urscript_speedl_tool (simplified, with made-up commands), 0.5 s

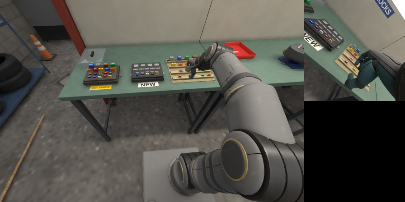R 186 365 465, -3 99 12, -6 -12 99, 18, tips 14 18 91, 14 61 92, 6 36 62. Base. Camera 505, 0 78 62, 100 0 0

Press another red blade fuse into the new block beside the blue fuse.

speedl(in_tool([0.002, 0.000, 0.013, 0.02, -0.02, -0.03]), a=5)
rq_move(199)
set_thumb([0.000, 0.000, 0.000])
set_index([0.000, 0.000, 0.000])
set_middle([0.000, 0.000, 0.000])
set_base([0.000, 0.000, 0.000])
